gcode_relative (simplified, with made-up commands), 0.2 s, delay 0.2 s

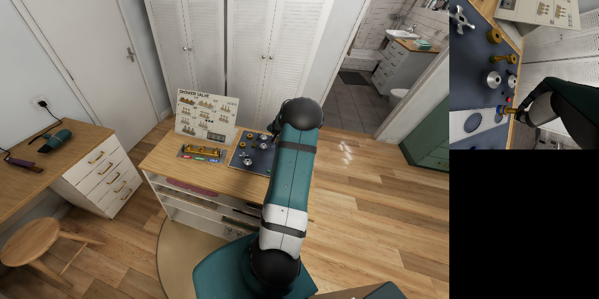R 576 -414 125, -1 -59 -81, 99 7 -7, 0, tips 15 37 124, 16 56 126, 7 44 68. Base. Head -21 46. Camera -10 144 774, 66 -25 -71, -37 -93 -1

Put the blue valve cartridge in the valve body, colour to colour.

G91 G1 X12.5 Y57.4 Z2.7 A0.0 B0.1 C5.0 S0.0
